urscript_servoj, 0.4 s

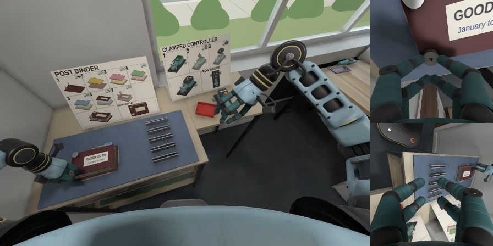R joints 45 53 -35 115 -77 96 124, 390 -145 275, -19 54 -82, -27 78 57, 19, tips 19 -18 131, 19 18 131, -19 18 131, -19 -18 131. L joints 15 106 -58 119 85 -50 110, 263 453 69, -9 0 -100, -1 -100 0, 19, tips 19 16 130, 19 -18 131, -19 -7 127, -19 5 127. Torso joints 822. Base. Camera 123 -2 651, 55 -3 -84, -5 -100 0
servoj([0.7801, 0.9252, -0.6128, 2.0043, -1.3487, 1.6757, 2.1673]) # right
rq_move(211) # right
set_thumb([0.019, -0.018, 0.131]) # right
set_index([0.019, 0.018, 0.131]) # right
set_middle([-0.019, 0.018, 0.131]) # right
set_ring([-0.019, -0.018, 0.131]) # right
servoj([0.2615, 1.8455, -1.0195, 2.0791, 1.4847, -0.8729, 1.9176]) # left
rq_move(212) # left
set_thumb([0.019, 0.016, 0.130]) # left
set_index([0.019, -0.018, 0.131]) # left
set_middle([-0.019, -0.007, 0.127]) # left
set_ring([-0.019, 0.005, 0.127]) # left
set_torso([0.822])
set_base([0.000, 0.000, 0.0000])

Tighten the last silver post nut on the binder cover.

servoj([0.7785, 0.9250, -0.6137, 2.0021, -1.3501, 1.6747, 2.1645]) # right
servoj([0.2424, 1.8491, -1.0059, 2.0783, 1.3692, -0.8437, 0.8629]) # left
rq_move(247) # left
set_thumb([0.019, 0.003, 0.126]) # left
set_index([0.019, 0.002, 0.123]) # left
set_middle([-0.019, 0.000, 0.124]) # left
set_ring([-0.019, -0.002, 0.123]) # left
set_base([0.000, 0.000, -0.0002])
